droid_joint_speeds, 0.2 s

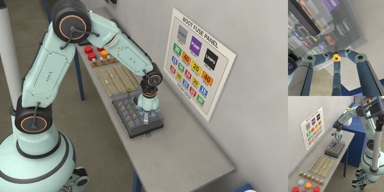R joints 9 15 116 1 41 55, 407 -69 971, 1 -1 -100, 41 -91 1, 17, tips 0 -16 145, 17 5 146, -13 11 146. Torso joints 278. Base. Camera 44 -647 1753, 37 63 -69, 89 -44 7

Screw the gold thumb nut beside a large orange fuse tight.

[0.00, 0.00, 0.00, 0.00, 0.00, 0.00, 0.72, 0.000, 0.000, 0.000, 0.000, 0.000, 0.000, 0.000, 0.000, 0.000, 0.000, 0.000, 0.000, 0.00]
